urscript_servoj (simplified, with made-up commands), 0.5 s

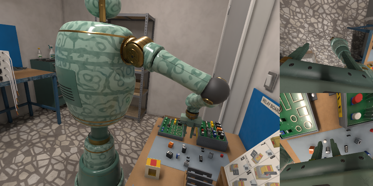R joints 22 73 -55 107 83 -76 36, 314 -409 72, 0 0 -100, 35 -94 0, 26. L joints 106 80 -82 107 155 -142 84, 365 436 439, 0 -1 -100, 0 -100 1, 110. Torso joints 463. Base. Camera -448 -634 554, 74 59 -32, 64 -77 7
right: servoj([0.3876, 1.2671, -0.9592, 1.8700, 1.4415, -1.3216, 0.6225])
right: rq_move(194)
left: servoj([1.8583, 1.3934, -1.4355, 1.8691, 2.7018, -2.4700, 1.4725])
left: rq_move(0)
set_torso([0.463])
set_base([0.000, 0.000, 0.0000])

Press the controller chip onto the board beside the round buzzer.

right: servoj([0.2215, 1.4454, -0.9810, 1.6982, 1.5159, -0.9403, 0.2250])
left: servoj([1.8579, 1.3925, -1.4357, 1.8682, 2.7009, -2.4702, 1.4723])
set_base([0.000, 0.000, 0.0001])
